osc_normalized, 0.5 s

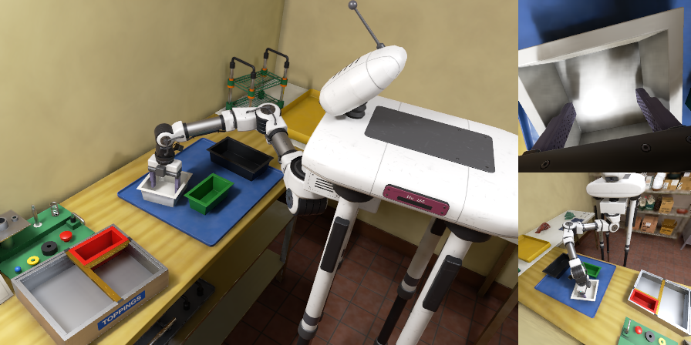R 776 -66 36, 1 1 -100, -99 -14 -1, 83. Base. Camera 70 1000 1039, 25 -77 -58, -92 -38 11

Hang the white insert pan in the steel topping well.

[0.000, -0.002, -0.017, 0.000, 0.000, 0.000, -0.83, 0.000, 0.000, 0.000]
